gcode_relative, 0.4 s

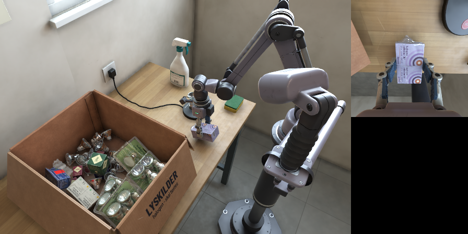R 333 81 807, -16 -1 -99, 0 -100 1, 60. Camera 18 780 1662, 38 -58 -72, -84 -55 0

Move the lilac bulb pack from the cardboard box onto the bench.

G91 G1 X-10.8 Y0.0 Z-21.9 A0.0 B0.0 C0.0 S58.2
